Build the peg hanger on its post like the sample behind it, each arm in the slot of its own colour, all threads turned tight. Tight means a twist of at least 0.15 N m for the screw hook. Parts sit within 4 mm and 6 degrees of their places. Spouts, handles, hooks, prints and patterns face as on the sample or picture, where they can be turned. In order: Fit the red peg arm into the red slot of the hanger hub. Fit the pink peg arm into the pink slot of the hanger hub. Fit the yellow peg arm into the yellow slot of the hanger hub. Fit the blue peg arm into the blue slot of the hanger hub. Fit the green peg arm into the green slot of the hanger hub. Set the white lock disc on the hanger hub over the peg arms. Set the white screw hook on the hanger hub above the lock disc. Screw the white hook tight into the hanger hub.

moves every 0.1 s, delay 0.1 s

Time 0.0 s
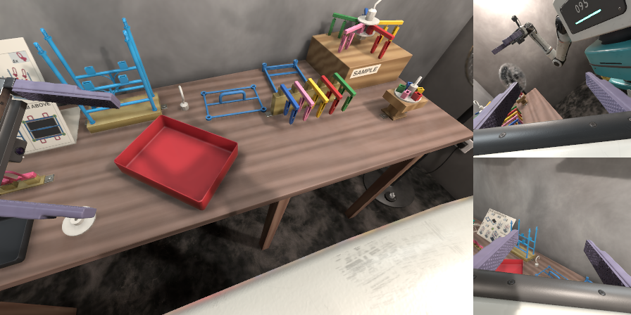C553 R558514335423507563563497578128e613582277 L461552289600507494492541409128e390583227 E480553

hold
B499500497
B497500491
B495500482
B492500472
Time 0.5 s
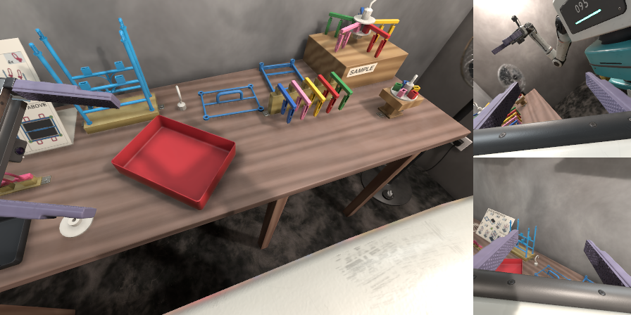C554 R558514335423507563563497578128e613582277 L461552289600507494492540409128e390583227 E480553

R501500500 L501500500 B490500462
R501500499 B488501454
R501500499 B485501447
B483501441
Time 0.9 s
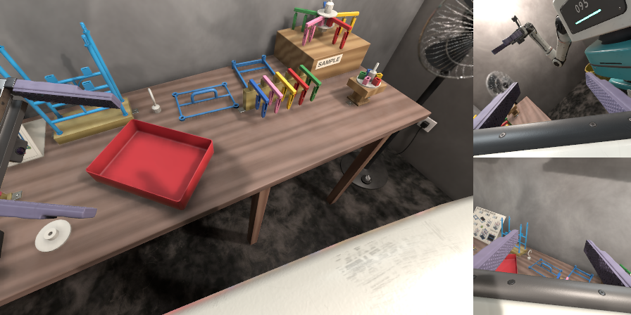C554 R558514335422507563563497578128e611582280 L461552289600507494492540409128e389583225 E480553

B482501434
R501500500 B481501429
L500500501 B480501425
B479502423
